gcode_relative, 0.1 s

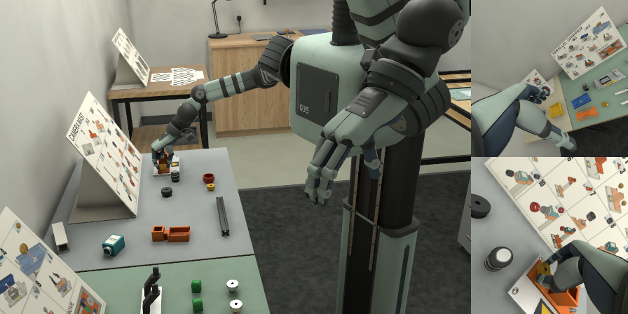R 294 -595 31, 2 0 -100, 95 -31 2, 11, tips 11 23 104, 13 54 105, 6 38 53, -8 36 47. L 397 396 442, 0 0 -100, -100 0 0, 81, tips 13 10 103, 18 -89 104, 3 -89 105, -11 -90 102. Base. Camera 750 774 710, -43 -80 -42, -87 49 -3

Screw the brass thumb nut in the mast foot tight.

T1 G91 G1 X-0.5 Y0.4 Z0.0 A0.0 B0.0 C0.0 S11.2
